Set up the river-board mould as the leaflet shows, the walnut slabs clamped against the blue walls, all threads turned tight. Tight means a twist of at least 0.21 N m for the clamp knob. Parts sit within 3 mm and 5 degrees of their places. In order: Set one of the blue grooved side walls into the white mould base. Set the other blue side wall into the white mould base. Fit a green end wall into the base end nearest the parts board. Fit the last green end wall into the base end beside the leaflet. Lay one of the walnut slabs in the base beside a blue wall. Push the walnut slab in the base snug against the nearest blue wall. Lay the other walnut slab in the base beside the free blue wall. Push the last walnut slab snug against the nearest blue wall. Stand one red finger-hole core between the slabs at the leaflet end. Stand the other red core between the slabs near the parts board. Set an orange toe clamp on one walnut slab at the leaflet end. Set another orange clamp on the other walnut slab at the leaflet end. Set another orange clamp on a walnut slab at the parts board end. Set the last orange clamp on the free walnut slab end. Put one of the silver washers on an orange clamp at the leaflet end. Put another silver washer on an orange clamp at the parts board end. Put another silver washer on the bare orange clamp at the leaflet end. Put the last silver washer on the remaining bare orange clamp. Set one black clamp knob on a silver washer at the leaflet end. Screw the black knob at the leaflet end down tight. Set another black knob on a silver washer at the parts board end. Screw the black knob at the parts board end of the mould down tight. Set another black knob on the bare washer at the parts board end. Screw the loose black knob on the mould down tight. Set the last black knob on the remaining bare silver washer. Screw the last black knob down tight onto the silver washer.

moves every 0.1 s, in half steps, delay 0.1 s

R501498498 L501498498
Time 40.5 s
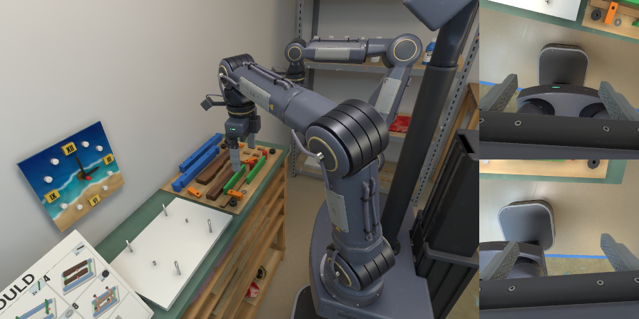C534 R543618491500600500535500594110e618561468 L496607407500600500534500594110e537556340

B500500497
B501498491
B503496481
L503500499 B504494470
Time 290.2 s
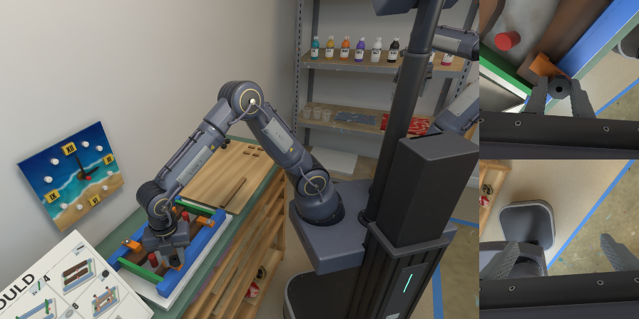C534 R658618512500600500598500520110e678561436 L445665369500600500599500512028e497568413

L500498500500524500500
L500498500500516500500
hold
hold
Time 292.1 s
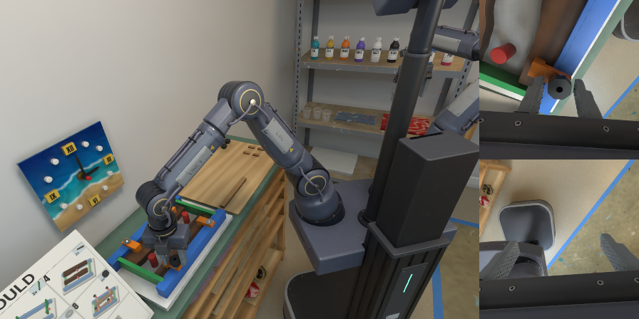C534 R658618512500600500598500520110e678561436 L445665369500600500600500490039e497568413

L506454525499490502500
L509448551500482500500
L513462579500474500500
L515486598500466500500
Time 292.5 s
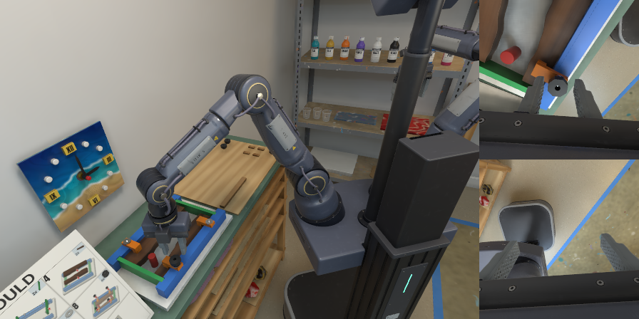C534 R658618512500600500598500520110e678561436 L445657374500600500600500497039e503564415

L516502607500462500500
L517506610500460500500
L517508610500460500500
L517506608500462500500
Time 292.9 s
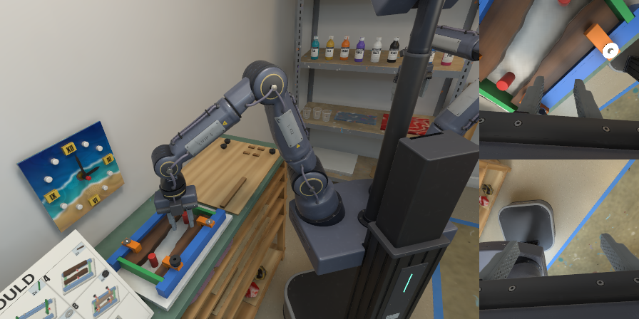C534 R658618512500600500598500520110e678561436 L448656396500600499597501523039e513559418

L516506607503462499500
L516506607503462499500
L517508610500460500500
L517508610500460500500
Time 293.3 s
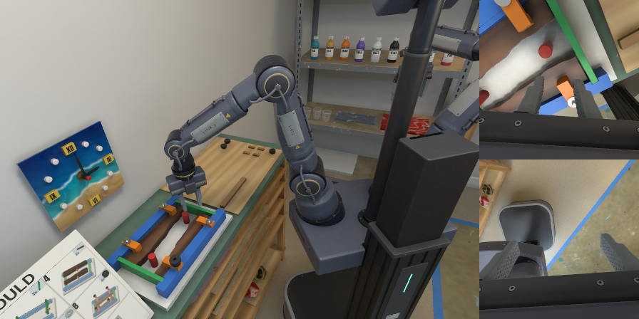C534 R658618512500600500598500520110e678561436 L451657418500600500588500548039e518557418

L516508612502460501500
L515506609502460501500
L517506610500460500500
L517508608501460498500
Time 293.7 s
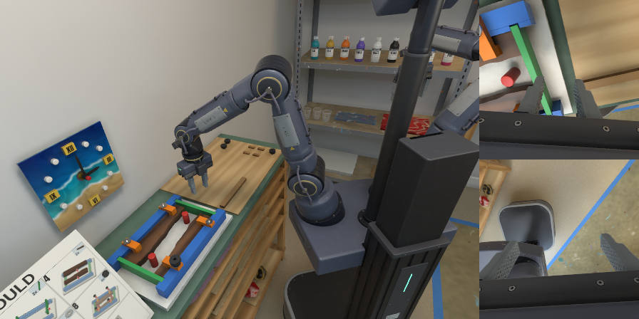C534 R658618512500600500598500520110e678561436 L454659441499600499571501570039e516558418

L516508607502462501500
L516506607502462501500
L517506610502460501500
L516508605500460500500
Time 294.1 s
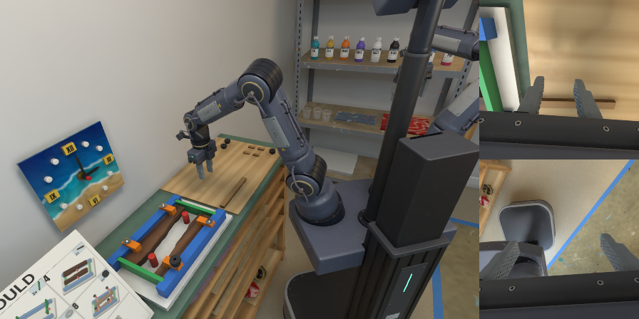C534 R658618512500600500598500520110e678561436 L457660464500600499549501587039e508560422

L517508610500460500500e452528541
L516506607502462501500
L515506604502462501500
L517506608502462501500
